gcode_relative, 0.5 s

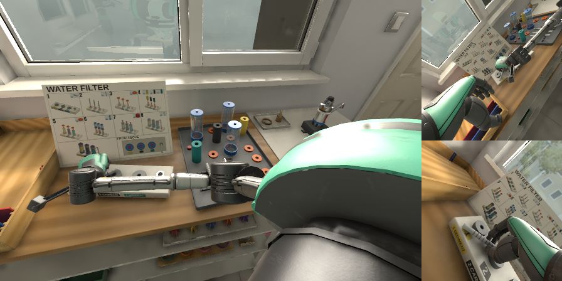R 605 -90 52, 29 -21 -93, 93 -17 33, 6, tips 15 36 124, 23 58 125, 6 57 125, -9 40 60, -21 40 54. L 496 154 262, -1 0 -100, -58 81 0, 50, tips 15 -14 124, 21 -79 125, 4 -79 125, -12 -80 122, -27 -82 109. Base. Head -45 37. Camera 93 -62 542, 52 -57 -64, -71 -70 5

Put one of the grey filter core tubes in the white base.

T1 G91 G1 X0.4 Y0.4 Z21.4 A6.5 B0.4 C1.9 S0.0
T1 M100 (ring) -0.4 0.4 -1.2
T1 M100 (little) -0.7 1.1 -2.0
T2 G91 G1 X0.0 Y0.0 Z0.0 A0.0 B0.0 C0.0 S50.2
